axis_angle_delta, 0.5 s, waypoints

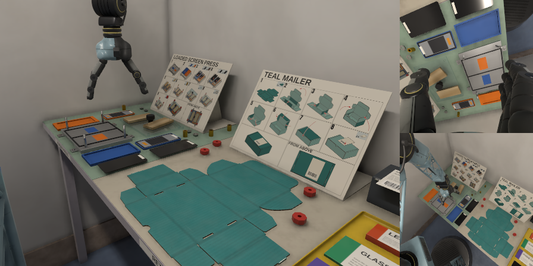R 447 -395 198, 0 0 -100, 0 100 0, 152, tips 0 -92 176, 30 90 178, 0 90 178, -30 90 178. Base. Camera -603 -370 435, 89 -28 -37, -29 -96 1

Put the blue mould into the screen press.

position: 0.1 0.0 -5.0; thumb: 0.0 0.0 0.0; middle: 0.0 0.0 0.0; ring: 0.0 0.0 0.0
base: 0.0 0.0 0.0
